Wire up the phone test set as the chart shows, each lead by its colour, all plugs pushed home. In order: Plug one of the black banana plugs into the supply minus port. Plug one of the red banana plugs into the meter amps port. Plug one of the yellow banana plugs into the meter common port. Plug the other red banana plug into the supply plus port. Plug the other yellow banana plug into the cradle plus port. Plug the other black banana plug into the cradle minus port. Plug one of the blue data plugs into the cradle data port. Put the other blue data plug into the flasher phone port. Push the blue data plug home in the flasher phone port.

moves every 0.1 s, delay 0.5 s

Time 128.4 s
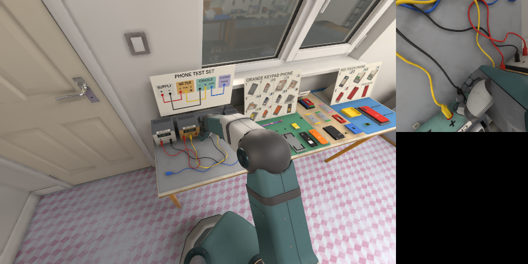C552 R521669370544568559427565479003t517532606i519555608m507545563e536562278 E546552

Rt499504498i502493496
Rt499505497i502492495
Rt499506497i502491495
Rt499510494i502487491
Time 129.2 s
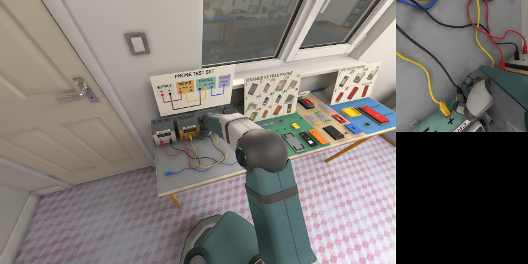C552 R521669372544568559427565479002t518533606i520555608m507545563e536563280 E546552

R499498508
R499498508
R499499508
R499498508
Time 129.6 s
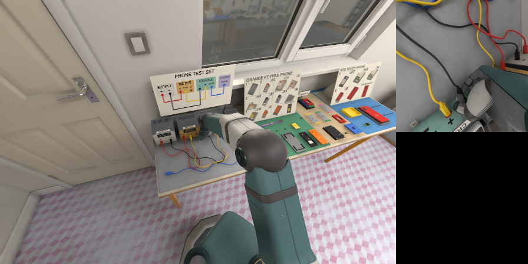C552 R521669372544568559427565479002t518533607i519555608m507545563e536564280 E546552

R500498509
R500498508
R500499506
R500499504
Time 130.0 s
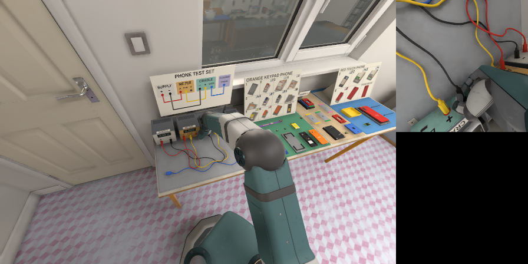C552 R520669374544568559427565479002t519533607i519555608m507545563e536564281 E546552

R500499502
R501499501t498515491
R501499500
hold
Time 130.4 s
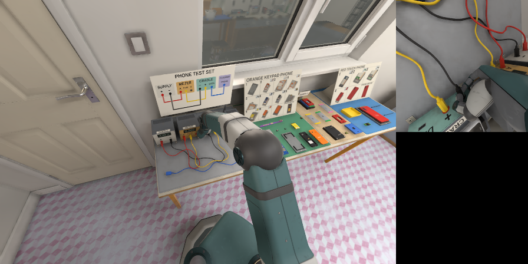C552 R520669375544568559427565479002t519533607i519556608m507545563e536565282 E546552

R501499501
hold
Rt499508496i502490494
Rt500500501i500499500
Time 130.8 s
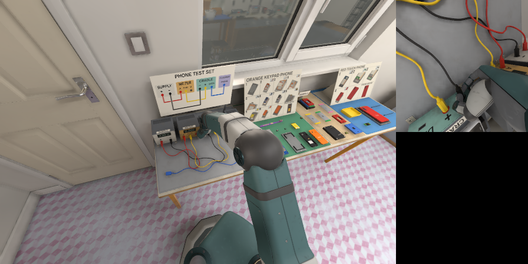C552 R520669375544568559427565479002t519533607i519556609m507545563e536565281 E546552

Rt500498500i500502500
Rt500495502i499504500
Rt499491500i499511499m500499503
Rt499493500i499511498m500499506
Rt499499499i499507499
Rt500502499i500501500m500500506
R499497498m500500506
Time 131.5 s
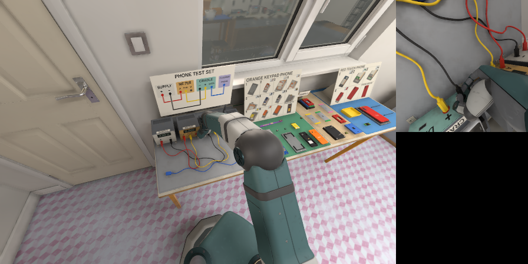C552 R520669375544568559427565479003t519533607i518557609m507545563e536565281 E546552

R498494494t500501499
R497488491499499500500
R497482488497498499500
R497476487495499498500
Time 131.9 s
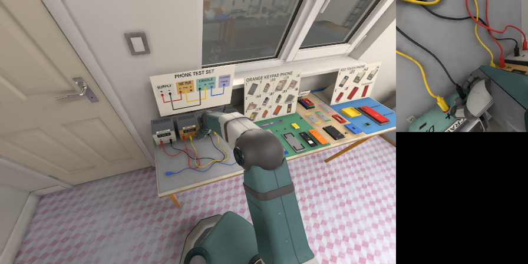C552 R520669375544568559427565479015t518525607i517568607m507544568e536565281 E546552

R498473488492499498500
R500474491491500497500
R501479494492500498500
R501486497495500498500
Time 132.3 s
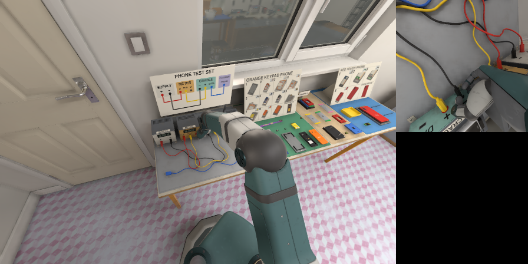C552 R519666373543568559427565479012t518528606i517566608m507544574e536563279 E546552

R501494499
hold
hold
hold
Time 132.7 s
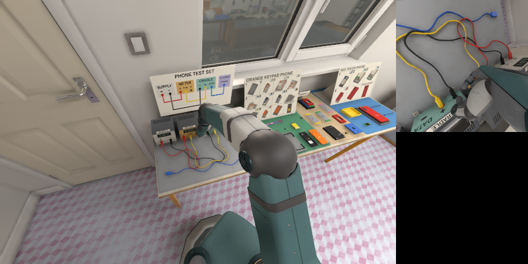C552 R519655368544572553429565471012t518528606i517566608m507544574e536558275 E546552

B500500498
B498500493
B495500484
B493500476
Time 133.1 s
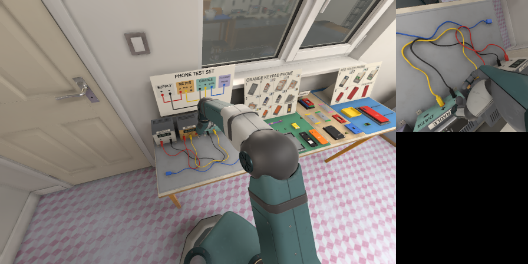C552 R519652367545574550430564468012t518528606i517566608m507544574e536558275 E546552

R501500499 B491500468
R501500500 B489500461
R501499500 B487501454
B485501447
R501500500 B483501441
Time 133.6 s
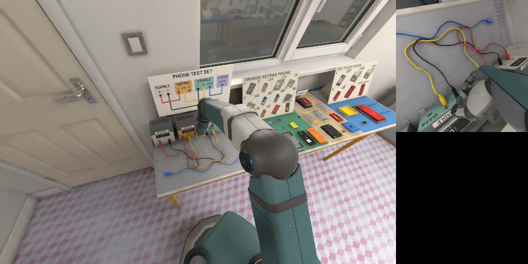C552 R519652367545574550430564468012t518528606i517566608m507544574e536558275 E546552

B481501436
B479501431
R500500500500501500500 B479501426
B478502423
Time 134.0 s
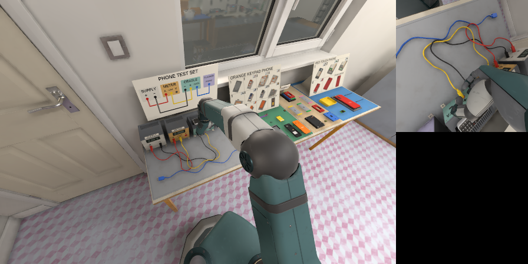C552 R519652367545574550430564468012t518528606i517566608m507544574e537558274 E546552

R501500500 B477502420
B476502420
B477502419
B477502419
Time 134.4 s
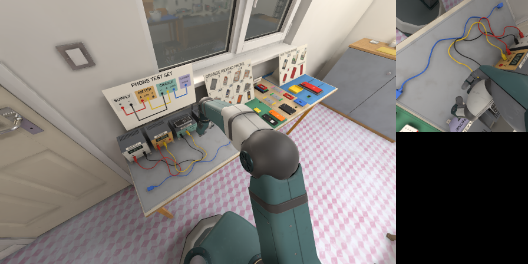C552 R519652367545574550430564468012t518528606i517566608m507544574e536558275 E546552

B477502419
B477502421
B478502423
B478502426
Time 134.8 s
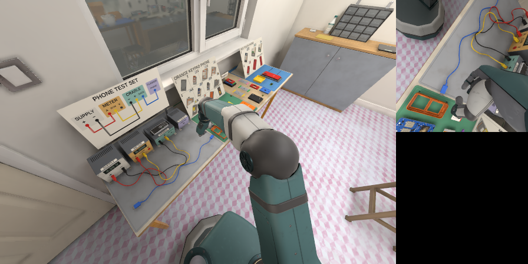C552 R520652367546574549430564469012t518528606i517566608m507544574e536558275 E546552

B480502431
B481501436
B483501441
B485501446
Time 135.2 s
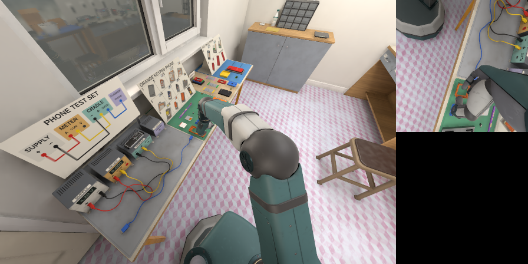C552 R520652367546574549430564469012t518528606i517566608m507544574e536558275 E546552

R500500500 B487501452
B488501459
B490501467
B493501475
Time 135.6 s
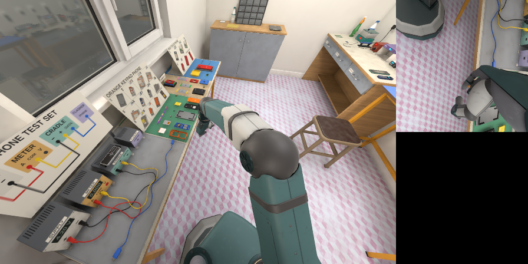C552 R519652367546574549430564469012t518528606i517566608m507544574e536558275 E546552

R499500500 B496501483
R499500500500499500500 B498501491
hold
hold
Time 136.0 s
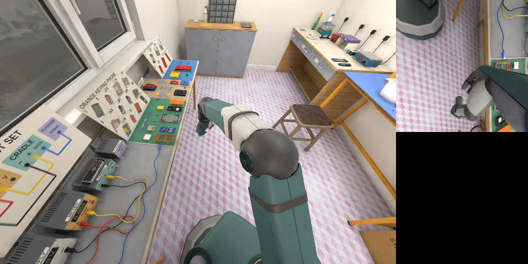C552 R519652367546574549430564469012t518528606i517566608m507544574e536558275 E546552

B500500500
E509500
E530500
E561500
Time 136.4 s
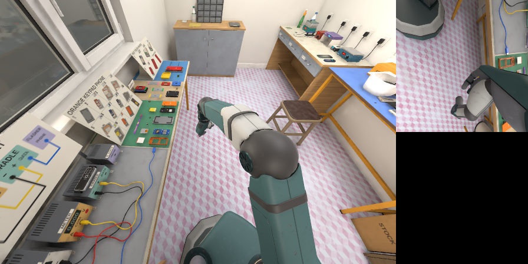C552 R519652367545574549430564468012t518528606i517566608m507544574e536558275 E546552

E594500
E621500
E639500
E646500
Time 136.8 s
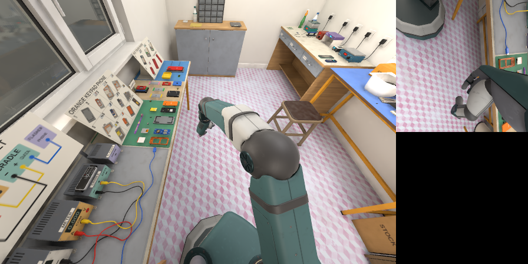C552 R524652366547574548429564471012t518528606i517566608m507544574e538558274 E548552

E641500
E624500
E597500
E562500
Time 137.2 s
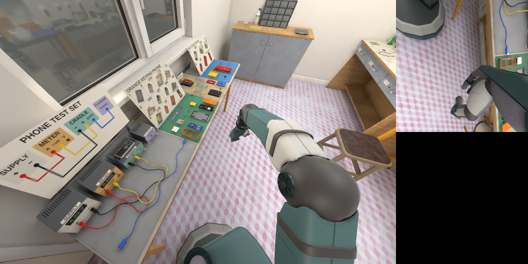C552 R575652347562574526423564500012t518528606i517566608m507544574e553558256 E570552

hold
hold
hold
hold
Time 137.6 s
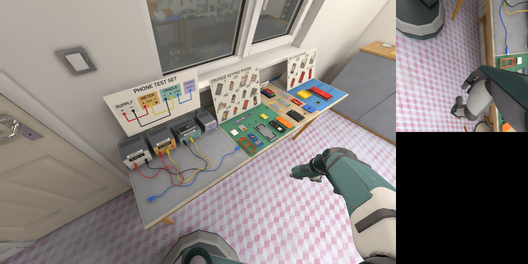C552 R633652279565574484438564546012t518528606i517566608m507544574e561558220 E607552

hold
hold
R492501508503501498500t499498500i499502499
R483502517505503496500
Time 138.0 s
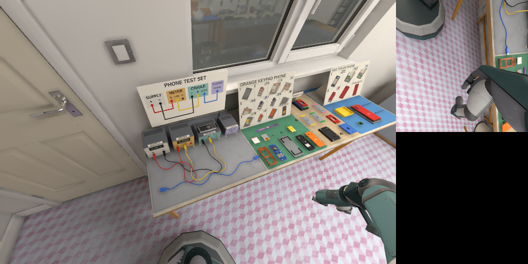C552 R638652264563574477444564552012t518528606i517566608m507544574e560558213 E613552

R475501525508504495500i500502500
R470502531511505495500t500499500
R464503537514506494500
R459504542517507495500
R456504544518507496500
R455505545519506498500
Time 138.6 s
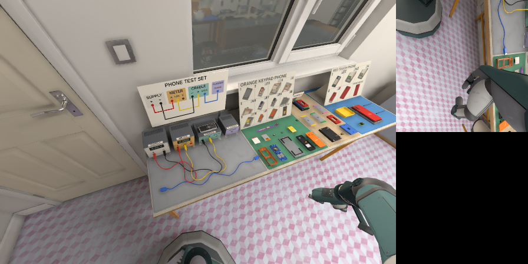C552 R634652268565573479447563556014t517526606i517568607m507544574e557557214 E613552

R455506545520505499500
R455508544521505500500
R457511543521504502500
R459514540519503503500
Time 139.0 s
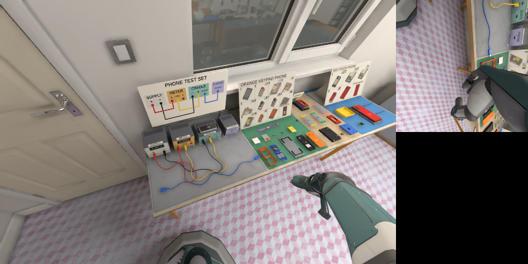C552 R621654283569571487458555572015t517526606i517568608m507544574e548552216 E613552

R465514535517502504500
R471513528514502504500
R478510521510501503500
R484508515507500502500
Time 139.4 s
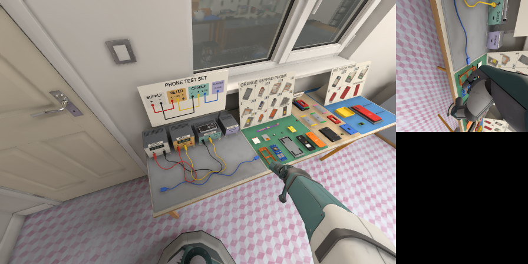C552 R603656303570571502466532588015t517526606i517569608m507544574e541552221 E613552

R491504508504500501500
R496501503502500501500
hold
hold
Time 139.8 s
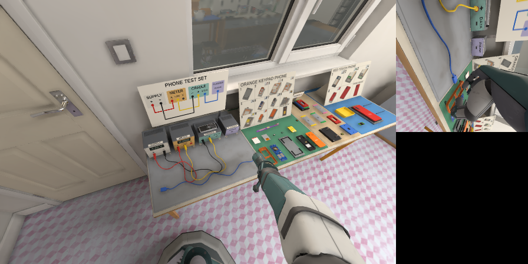C552 R589662318567572516469507595015t517526606i517569608m507544574e538556228 E613552

R502504505500500501500
R506507511499501501500
R509510516499502502500
R509512518499502503500
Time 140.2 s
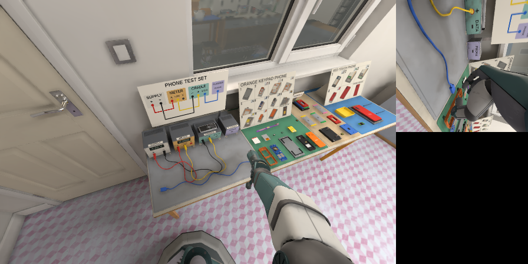C552 R585664323566572521470500595015t517526606i517569608m507544574e537558231 E613552

R507514516
R505516511500501501500
R502514505
R500510501
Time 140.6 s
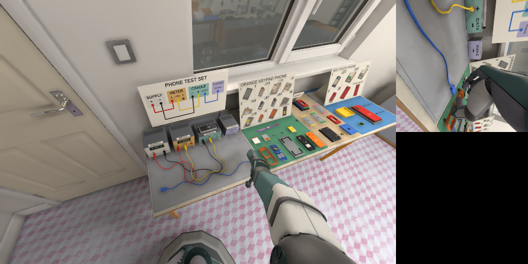C552 R586666326565574520471500596015t517526606i517569608m507544574e539562234 E613552

R499505500500500500500
hold
hold
Rt500505500i500495500
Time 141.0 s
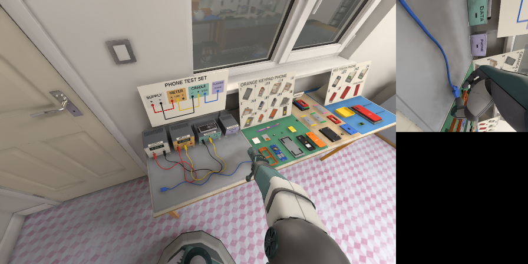C552 R589673332563576518473500596015t517526606i517569608m507544574e541569239 E613552

hold
hold
Ri501495500
Rt501501500i501495500
Rt501501500
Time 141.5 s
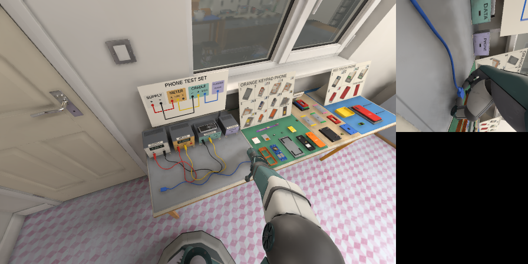C552 R589675332563576518473500596015t517526606i517568608m507544574e541570239 E613552

Rt500502500i500495500
Rt500500499i500498499
Rt501504498i501495498m500500498
Rt501507496i502493495m500500497
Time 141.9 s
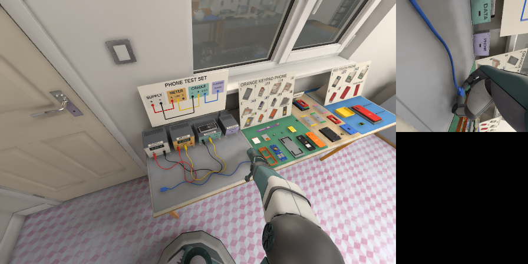C552 R589675332563576518473500596007t517531606i518563608m507544574e541570239 E613552

Rt501508497i502492496
R500496499t500508498i501491496m500500497
R500490498m500500497
R500481497t500507498m500500497
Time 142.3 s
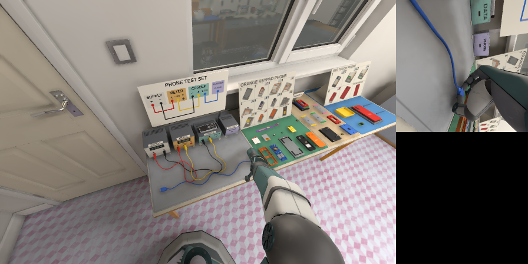C552 R589674332563576518473500596006t517531606i518561608m507544574e541570239 E613552

R498475495t500504498i501494497m500500497
R496471492t500503499i501495498m500500497
R495470489m500500497
R495475489i501495497m500500497
